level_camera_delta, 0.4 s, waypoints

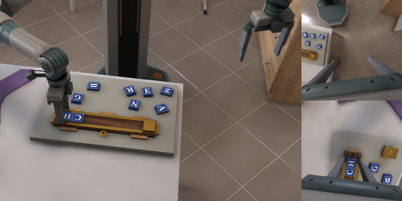R -253 1073 886, 0 100 0, 9 0 100, 57. L 419 814 969, 0 100 0, 96 0 28, 128. Base. Camera 1133, 5 74 67, 100 -6 0

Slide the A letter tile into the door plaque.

R647479521500551500500 L501500500 B500500500
